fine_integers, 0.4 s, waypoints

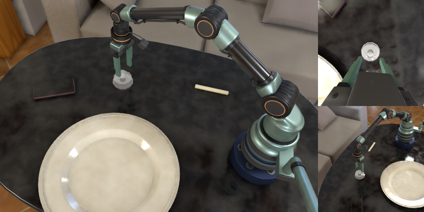R 517 -193 86, 0 0 -100, -34 -94 0, 54. Camera 257 496 850, 10 -59 -80, -97 -24 5
51690,-19297,8604,30946,-5370,63,5400

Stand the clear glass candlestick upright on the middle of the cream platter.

52455,-19256,5899,30998,-5379,-25,5400
